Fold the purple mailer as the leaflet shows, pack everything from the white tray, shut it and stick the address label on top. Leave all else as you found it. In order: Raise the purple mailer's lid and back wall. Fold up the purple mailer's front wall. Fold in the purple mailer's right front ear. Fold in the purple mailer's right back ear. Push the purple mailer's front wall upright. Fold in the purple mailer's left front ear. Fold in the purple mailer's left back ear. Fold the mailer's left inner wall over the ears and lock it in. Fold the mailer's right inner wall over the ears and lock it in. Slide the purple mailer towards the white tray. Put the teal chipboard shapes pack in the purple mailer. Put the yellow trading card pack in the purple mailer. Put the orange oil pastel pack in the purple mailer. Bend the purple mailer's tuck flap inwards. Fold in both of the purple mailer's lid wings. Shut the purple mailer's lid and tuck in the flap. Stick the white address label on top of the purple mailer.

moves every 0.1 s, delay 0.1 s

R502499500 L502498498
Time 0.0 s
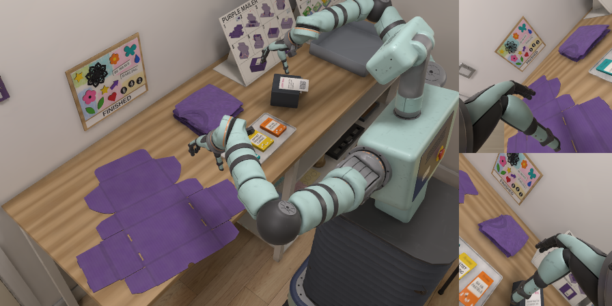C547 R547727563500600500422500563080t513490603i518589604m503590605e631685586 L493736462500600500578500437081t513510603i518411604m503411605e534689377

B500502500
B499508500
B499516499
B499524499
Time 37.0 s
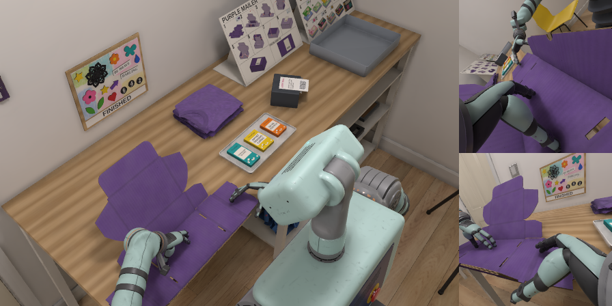C547 R520788459446550432421499562080t513490603i518589604m503589605e626759441 L469792420498600506438503422081t513511603i518411604m503407605e451747328

hold
Lt501496501m500501500
Lm500502500
hold
Lt501495501m500503501
Lm500504501
Lt501494502
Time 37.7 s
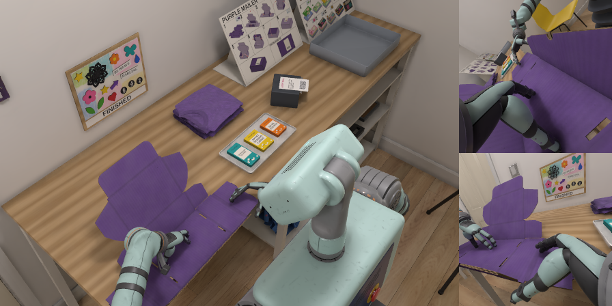C547 R520788459446550432421500562080t513490603i518589604m503589605e626759441 L469792420497600505438502422081t513512602i518411604m503407604e451747328

Lt501493502m500505502
Lt501492502i499500500m500506502
Lt501491502
Lm500507502
hold
Lm501509502
Lt501493501
Lt501494501m501510502
L500507498i501500500m501511502
Lm501512502
hold
Lm501512502
Lm500512503
hold
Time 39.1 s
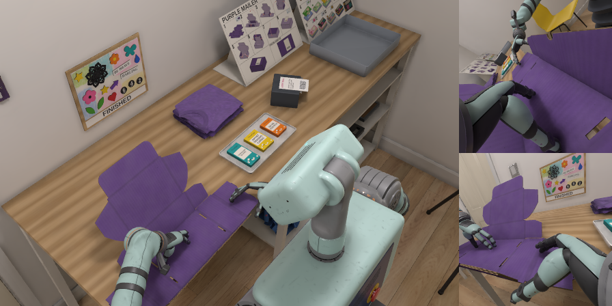C547 R520788459446550432421500562080t513490603i518589604m503589605e626759441 L469792420498600506438503422081t513512602i518412604m503409605e451747328

Lm500513503
hold
hold
Lm501513502
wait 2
R493499495 Lt500493501
R487500489 Lm501514501
R486501487
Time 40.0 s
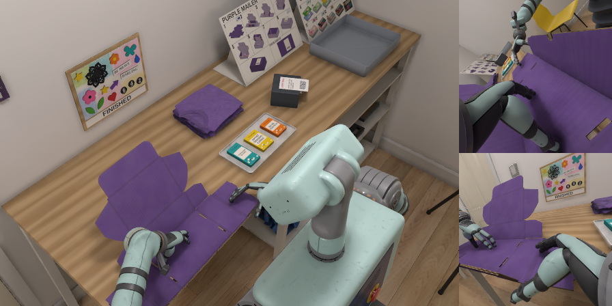C547 R519789458447550432421500562080t513490603i518589604m503589605e625760441 L469792420498600506438503422081t513512602i518412604m503409605e451747328

R485501490499500500500
R479499500
R473497509
R470495508
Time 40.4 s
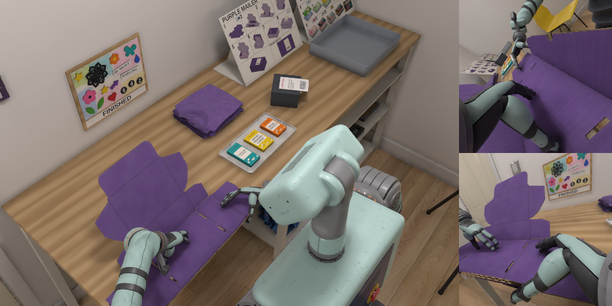C547 R510789456447550431421500561080t513489603i518589604m503589605e618762444 L469792420497600506438503422081t513511602i518412604m504412605e451747328

R469494501e473506508 Lm500510502
R469494492e475507503 Lm500509502
R471496485e477507500
R475497479e482508495 Lm500508502
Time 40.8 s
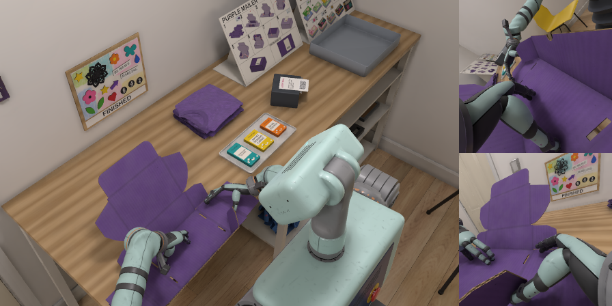C547 R497787455447550431421500561080t513489603i518589604m503589605e607764446 L469792420498600506438503422081t513511602i518412604m504413605e451747328

R480499475e485509490 Lm500507502
R486500471e491510486
R492502469e496510483 Lm500506502
R499502474t501501500e501509483
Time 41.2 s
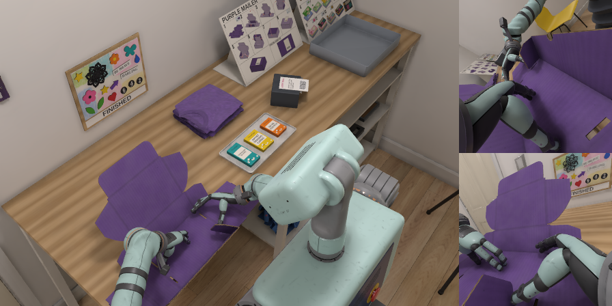C547 R490787444447550432421500561080t512489603i518589604m503589605e603769441 L469792420498600506438503422081t513510602i518412604m504413605e451747328

R503502482e504506486 Lm500506502
R503502491t501501499 Lm500506502
Lm500505502
R500499500t501502500
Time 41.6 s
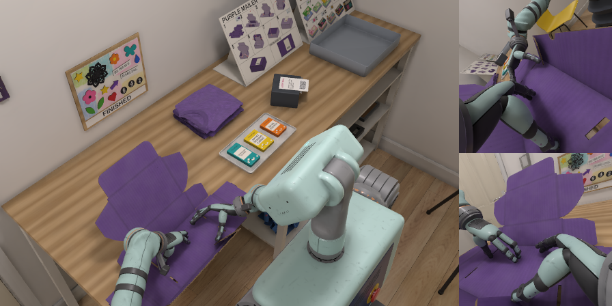C547 R490788437447550432421500562080t513491603i518589604m503589605e604770437 L469792420498600506438503422081t513510602i518412604m504412606e451747328

R500498503t500503501
R500496518 Lm500504501
R502495534
R512497540 Lm500504501
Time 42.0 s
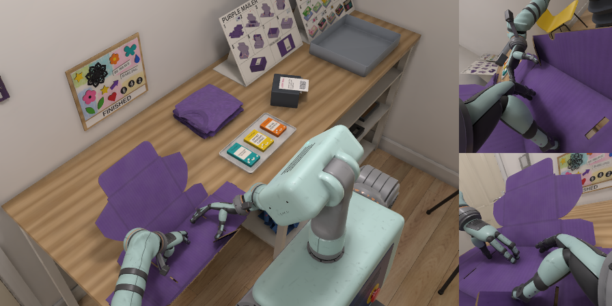C547 R490787442447550432421500562080t514494603i518589604m503589605e604767443 L469792420498600506438503422081t513509602i518412604m503412606e451747328

R523498537t499497500e516486516 Lm500503501
R528499535t499495500e518488510
R528499535e516489509
R528499535e514490508 Lm500502501
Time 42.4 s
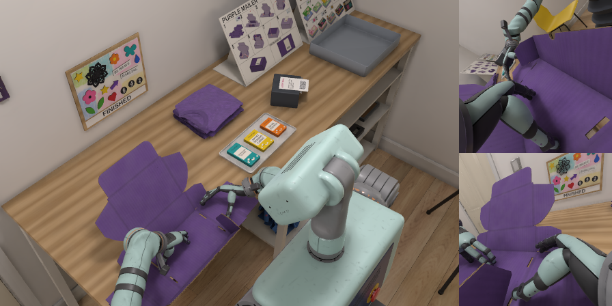C547 R500787459447550432421500562080t513491603i518589604m503589605e611762449 L469792420498600506438503422081t513509602i518412604m504412606e451747328

R524500534e509492507 Lm500502500
R505500528e493497509 Lt501496501
R484501521 Lm500501500
R474502517 Lm500501501
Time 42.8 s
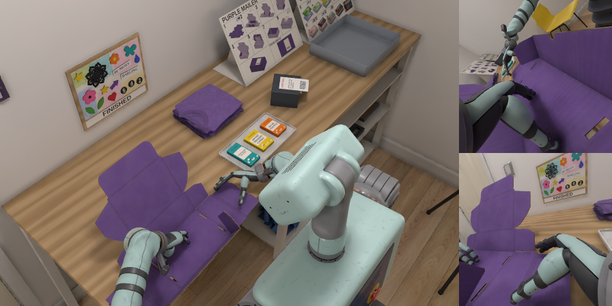C547 R506787472446549431421500561080t513490603i518589604m503589605e608760452 L469792420497600506438503422081t512510602i518412604m503412605e451747328

R473501513 Lm500500501
R473500495
R476499475
R495497470 Lm499499501
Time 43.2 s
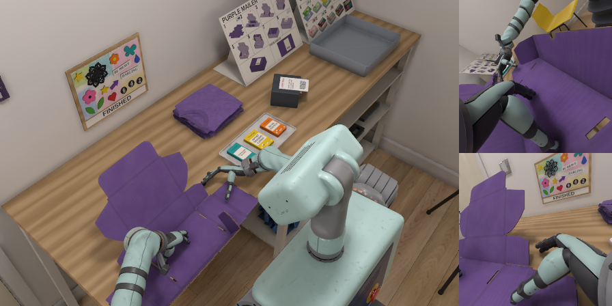C547 R494788474447549431421500561080t513490603i518589604m503589605e599761454 L469792420497600505438503422081t513510602i518412604m504412605e451747328

R515495473
R519493472
R514492469 Lm499499501
R504493467
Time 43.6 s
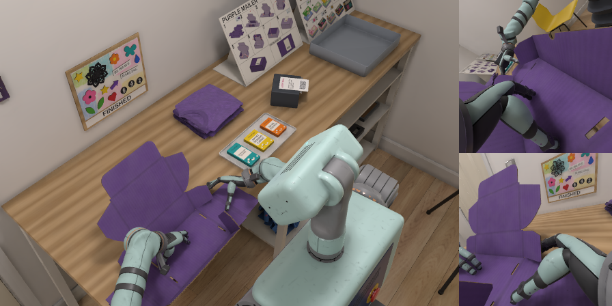C547 R499786461446550432422500562080t513490603i518590604m503589605e610761450 L469792420497600506438503422081t513509603i518412604m503412605e451747328

R494494467 Lm499498501
R485497468e491511488
R479499472i500498501e483513487
R473501477e476512489 Lm500497501
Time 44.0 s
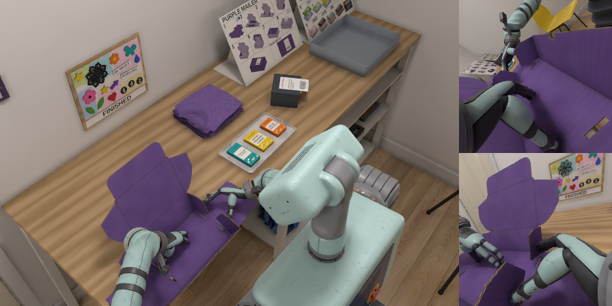C547 R495784447446550432421500562080t512489603i517590604m503589605e607765445 L469792420497600506438503422081t513509603i518412604m503412606e451747328

R471504484e473510492 Lt502496501
R475504492e476507496 Lm500497500
R482504499e482504499
R490502501t501500500i500501500m501501500 Lm499497500
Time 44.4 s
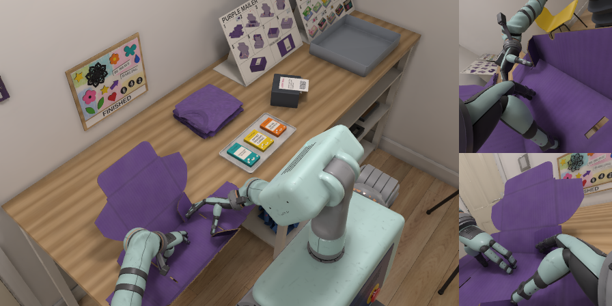C547 R484786441447550432421500562080t512490603i518589604m503589605e597768443 L469792419498600506438503422081t513509603i518412604m504411606e451747328

R497500501
Lm499496500
Rm500502501
hold
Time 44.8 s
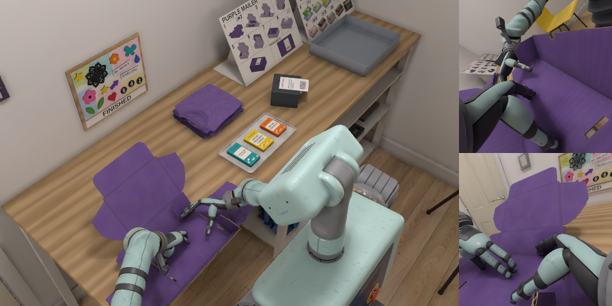C547 R483787441447550432421500562080t513490603i517588605m504589605e596769443 L469792419497600506438503422081t513509603i518412604m504411606e451747328

hold
hold
R500500501m499502499
Lm499495500
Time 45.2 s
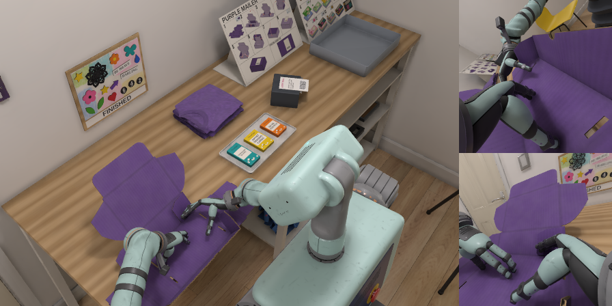C547 R483787441446550432421500562080t513490603i517588605m504589606e597768443 L469792419497600506438503422081t513509603i518412604m504411606e451747328

Rm499502499 Lm499495499
hold
Rm499502499
hold
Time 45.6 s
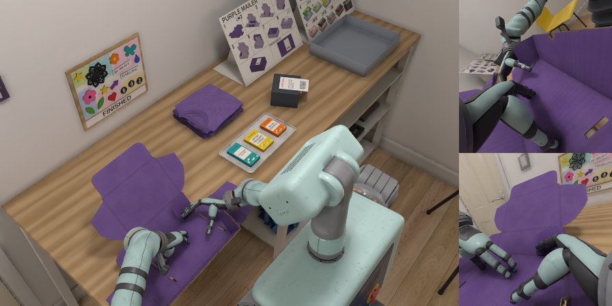C547 R483787442447550432421500562080t513490603i517588605m504589606e597768443 L469792420497600505438502422081t513509603i518412604m503408605e451747329

L501508499501500499500m500499500
Lm500500501
Rm498502500 Lm500501501
Lt502496501i499499500
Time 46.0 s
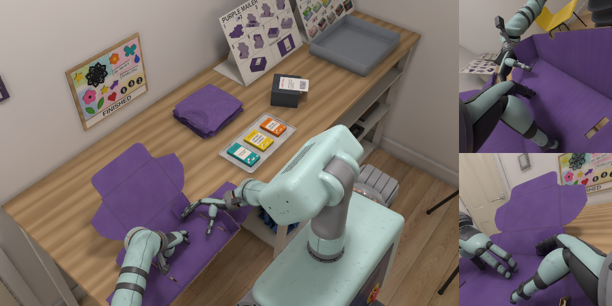C547 R483787442447550432421500562080t513490603i517588605m504590605e597768443 L469792420497600505438502422081t513509603i518412605m503408605e451747329

Lm500501501
Li500499500m500502501
hold
Lm501503501
hold
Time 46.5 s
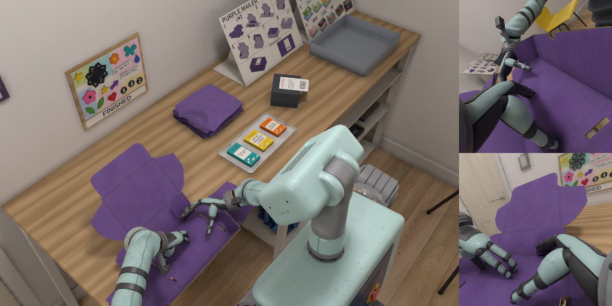C547 R483787442446550432421500562080t513490603i517588605m503590605e597768443 L469792420497600505438502422081t513510603i518412604m503408605e451747328

Rm499501499 Lt503496501
R501497500 Lm501504501
R506480497501500498500
R512460494504499497500 L500508498
R516452495508498494500m500501500 Lm501505501
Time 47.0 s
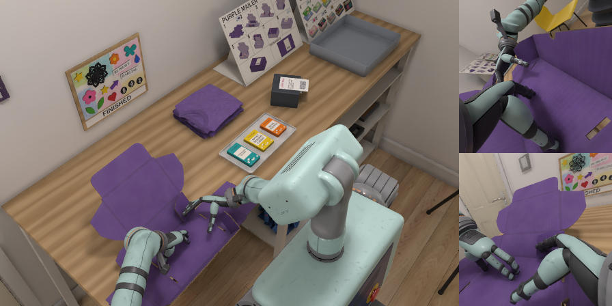C547 R486778441448553433421500561080t513490603i517588605m502591604e599767445 L469792420497600505438502422081t513510603i518412605m503409605e451747328

R517455498512498491500m501500501
R513472495515497489500m501499501e496487520
R509489490515497489500 Lm501506501
R508497487515497489500 Lt502495501
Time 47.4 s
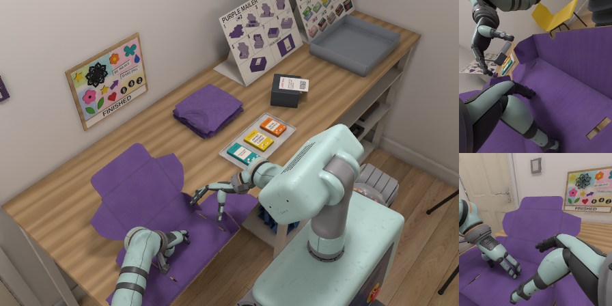C547 R492767439459573445419500559080t513490603i517588605m503590605e598762452 L469792420497600505438502422081t513510603i518412605m504409605e451747328

R508499487516497489500
R507499487516497489500
R507499487515497488500t499500500 Lm500507502
R507500487515497488500
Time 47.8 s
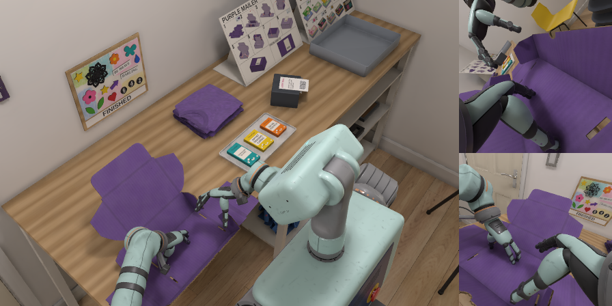C547 R496767434475589463417500555080t513490603i517588605m503590605e592759457 L469792420497600505438502422081t513510603i518412605m503409605e451747329

R507500487515497489500 Lm500508502
R506503488515497489500
R505508490515497488500 Lt501496501
R504512490515497488500 Lm501509502
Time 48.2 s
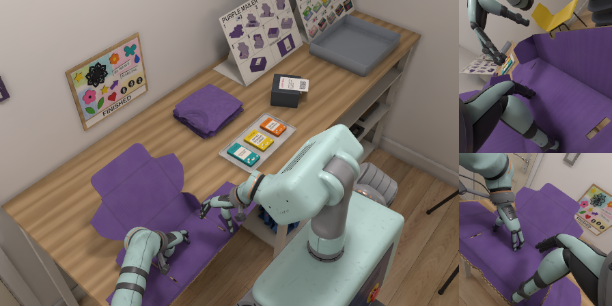C547 R500770430492598484415501552080t512490603i517588605m503590605e582758458 L469792420497600505438502422081t513510602i518412605m503409605e451747328

R503514490515498489500
R503516492513498490500
R502518494510498491500 Lm501509502
R500520498504499492500
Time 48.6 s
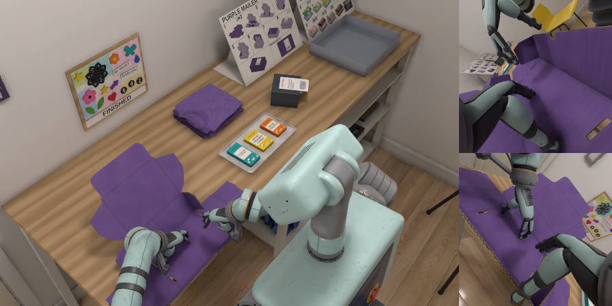C547 R502777427507600504413504550080t512490603i517588605m503590605e575760454 L469792420497600505438503422081t513510602i518412605m503409605e451747328

R497519501497499493500 Lm501510502
R495513503492500490500
R493505505489500487500
R492502506488500486500
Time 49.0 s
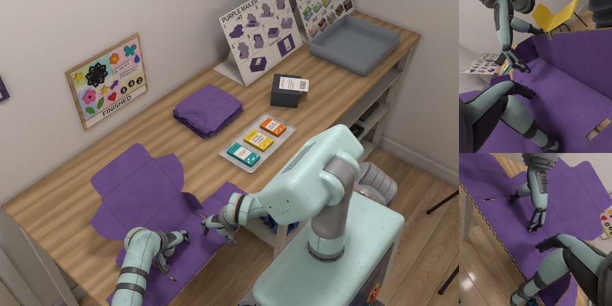C547 R501783428523597495415522548080t512487602i517588605m503590605e572760454 L469792420497600506438503421081t513510603i518412605m503409605e451747328

R492502506488500485500t501503501 Lm501510502
R492502506488500485500 Lm501510501
R492503506489500486500 Lm501510501
R495506504492500490500t500504502
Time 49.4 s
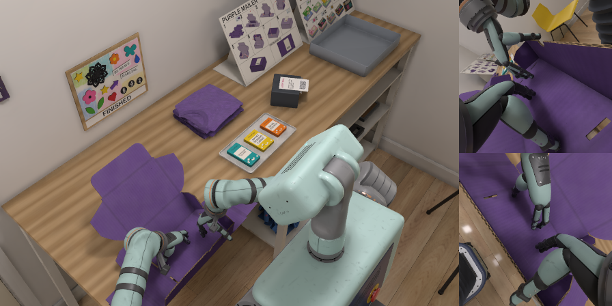C547 R498784430544587478423549541080t513488603i517588605m503590605e563755456 L469792420497600506438503421081t513510603i518412605m503411605e451747328

R497509502496500495500
R500508500498500498500t500506502
R502507499
Rt501510504m501503501
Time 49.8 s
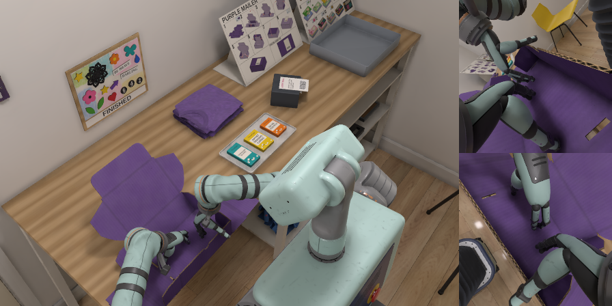C547 R497785430547585475425553539080t513485602i517588605m503587605e562754455 L469792420497600506438503421081t512510603i518412605m503412605e451747328

Rt500510503m501504501 Lm502507502
hold
Rt500512504m501505501
Rt501514505 Lt502496500m502506501
Rt501515505m501505500
Rt500514504m501506500
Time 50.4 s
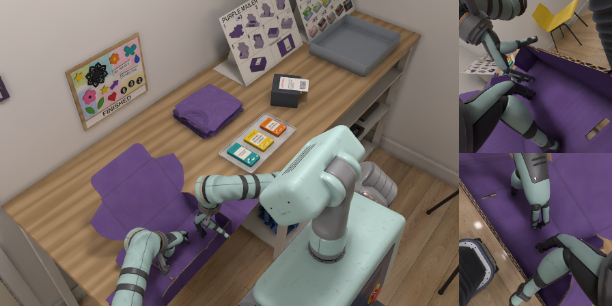C547 R497785430547585475425553540080t513486602i517588605m503588605e562754456 L469792420497600506438503421081t512510602i518412605m503412605e451747328

Rt500514504 Lt503496501m502506502
Rt500514504m501506500
Rm501507500 L500508499m502505502
Lm502505501
Rt500515504m502507500
Rm502507500 Lm502504501
hold
Rt500515504m502508500
Rm502508499
Rt500516504 Lt504496501m502504501
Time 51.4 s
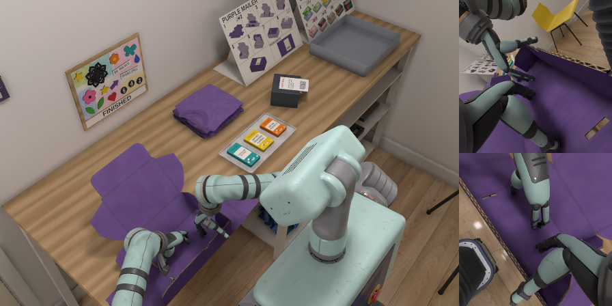C547 R497785430546585475425553540080t513491604i517588605m503589606e562754456 L469792420497600506438503421081t512509602i518412605m503411606e451747328

Lm502503501
Rm502508499
hold
Rm502509499
Rt500515503
Rm503509498 Lm502502501
Rt500514503 Lm502502500
Rt500511502
hold
Rm503510499
Rt500509502 Lt505496501m501501501
hold
Rt499508502
Rm502511499
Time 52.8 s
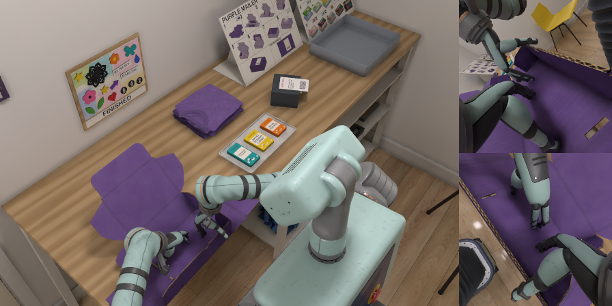C547 R497785430546585476425552540080t513491603i517588605m504588605e562754456 L469792419497600506438502422081t513509603i518412605m504411605e451747328

hold
Lm501500501
Rm502512498 L501495499500498497500e501503496
L501473498500494494500t505497500
Rm502513498 L498460496501491491500t500501501m499500500
L494467491502488489500t497503501
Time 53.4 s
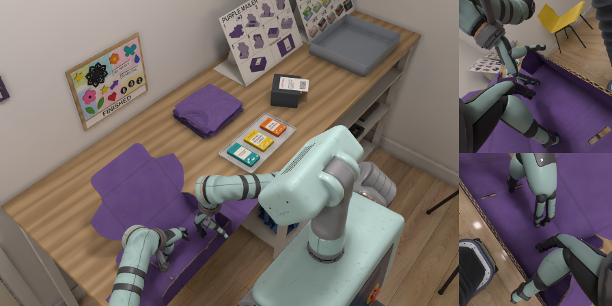C547 R497785430546585476425552540080t513490603i517588605m503588605e562754456 L469782418504600506445507417081t517506603i518412605m505411606e449745326

Rm502514498 L490477487502486488500t496503500m499499499
Rt500511502 L489481485501486487500t497502499
Rm503515497 L489482485501486487500
L489482486501486487500
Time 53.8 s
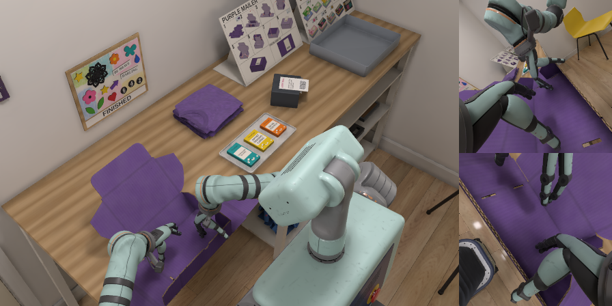C547 R497785430546585476425552540080t513492604i517588605m503588606e562754456 L465773412520597511466518408081t513510603i518412605m504410605e447743315

Rt500508502 L489486485501486487500
Rt499506501 L490492484501486487500
Rt499505501m503516497 L492498482501486487500
Rt499504500m503516496 L493501482501486488500
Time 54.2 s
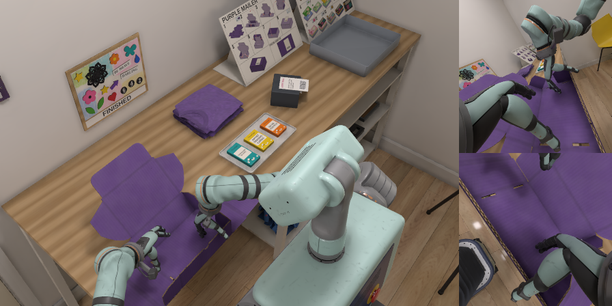C547 R497785430546585476425552540080t513492604i517588605m503588606e562754456 L462768405536591519491524403081t513510603i518412605m504410605e448742303

Rt499502500 L493502482501486488500
Rm503517496 L493502482501486487500e514505472
L493502481501486487500e515505473
Rt499502500m502518496 L494503481501486488500
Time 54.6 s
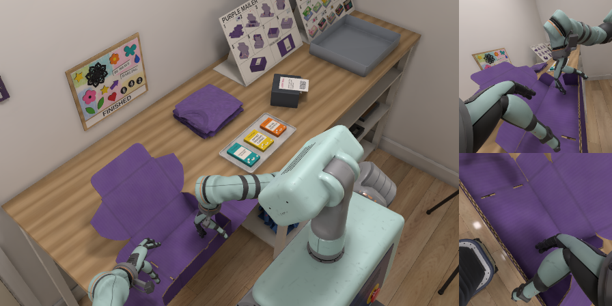C547 R497785430546585476425552540080t513492603i517588605m504587605e562754456 L459769397547583530517525405081t513510603i518412605m504410605e454744290

Rm502519495 L494503482501485488500
L494502482501485487500
Rt499502500m503520495 L495502481501486487500
L494502481501486488500
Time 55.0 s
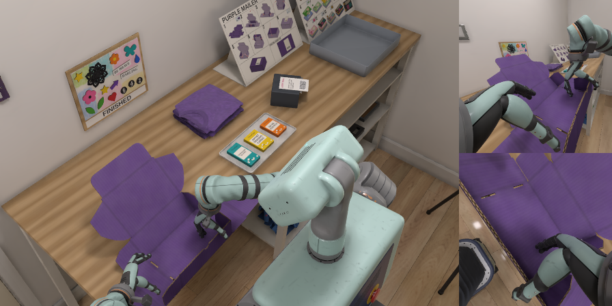C547 R497785430546585476425552540080t513493603i517588605m503587605e562754456 L457770388554572543542521412081t513510603i518412605m504410605e461744279

Rt499502501m503521496 L495506483501486488500
Rm503521495 L496512486501486487500
Rm503522495 L498520488501486487500
L500527491501486488500
